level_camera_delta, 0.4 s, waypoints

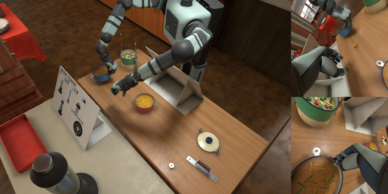R -219 891 949, -35 94 4, 93 35 -11, 0, tips 13 31 104, 17 42 105, 3 41 104, -10 39 103. L -126 838 712, 0 100 0, 83 0 -56, 30, tips 13 -18 104, 18 -61 105, 3 -61 105, -11 -61 102. Base. Camera 979, 2 77 63, 100 -2 0

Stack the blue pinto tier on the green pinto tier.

R503488499500505501500t505530484i498481490m501493496r500500500 L500500500500500500501t500500500i500500500m500500500r501500500 B500500500
